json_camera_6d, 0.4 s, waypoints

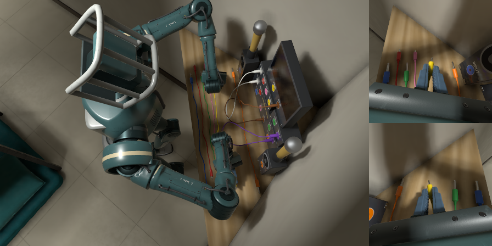R 212 252 1093, 32 88 34, -92 37 -10, 10. L 150 -258 1246, 14 -48 86, 99 11 -10, 11. Base. Camera 1981, -5 -35 -94
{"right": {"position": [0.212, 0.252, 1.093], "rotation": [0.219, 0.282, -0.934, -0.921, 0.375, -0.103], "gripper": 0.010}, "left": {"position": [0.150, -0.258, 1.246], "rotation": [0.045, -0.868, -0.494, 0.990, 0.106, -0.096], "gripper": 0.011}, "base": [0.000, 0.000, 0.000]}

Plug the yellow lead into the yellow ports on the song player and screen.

{"right": {"position": [0.215, 0.205, 1.063], "rotation": [0.418, 0.151, -0.896, -0.716, 0.662, -0.223], "gripper": 0.000}, "left": {"position": [0.160, -0.253, 1.160], "rotation": [0.275, -0.798, -0.536, 0.871, 0.443, -0.213], "gripper": 0.000}, "base": [0.000, 0.000, 0.000]}
